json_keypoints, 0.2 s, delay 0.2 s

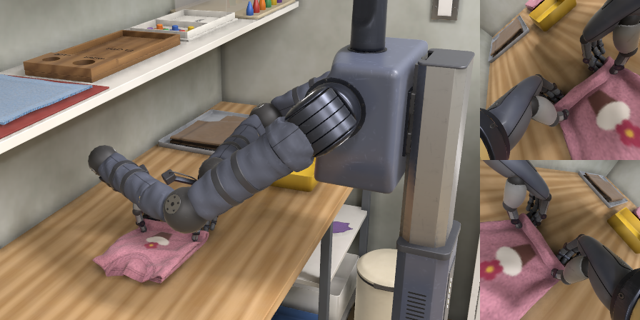R 430 91 20, 11 16 -98, 54 -84 -8, 17, tips 15 29 125, 21 63 126, 4 60 126, -13 57 122, -28 63 109. L 557 104 20, -14 10 -99, 12 99 9, 17, tips 15 -27 124, 21 -61 126, 4 -58 126, -13 -60 122, -28 -64 109. Base. Camera -294 1288 798, 41 -83 -39, -90 -44 -2
{"right": {"points": [416.6, 72.1, 137.4, 419.5, 106.7, 21.0, 439.6, 75.6, 18.2], "thumb": [15.3, 29.3, 125.2], "index": [21.0, 62.8, 125.9], "middle": [3.6, 60.0, 125.8], "ring": [-12.8, 57.5, 122.0], "little": [-28.0, 63.2, 109.5]}, "left": {"points": [573.6, 91.5, 138.0, 559.4, 122.3, 21.3, 554.9, 85.3, 18.1], "thumb": [15.2, -27.2, 124.3], "index": [21.5, -61.0, 125.9], "middle": [4.5, -58.2, 125.7], "ring": [-12.6, -59.6, 121.5], "little": [-28.0, -63.5, 109.5]}, "base": [0.0, 0.0, 0.000]}

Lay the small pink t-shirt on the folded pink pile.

{"right": {"points": [415.3, 75.3, 134.3, 422.8, 102.2, 17.2, 433.6, 85.4, 15.7], "thumb": [14.7, 35.8, 124.5], "index": [21.1, 52.2, 125.1], "middle": [3.6, 50.7, 124.7], "ring": [-12.9, 47.8, 121.2], "little": [-27.9, 53.5, 109.5]}, "left": {"points": [575.1, 95.8, 135.8, 559.6, 117.8, 18.4, 557.2, 98.0, 16.7], "thumb": [15.3, -34.8, 124.5], "index": [20.7, -50.4, 125.1], "middle": [4.5, -50.3, 125.2], "ring": [-12.6, -51.4, 121.6], "little": [-27.1, -53.8, 109.5]}, "base": [0.1, 0.0, 0.000]}
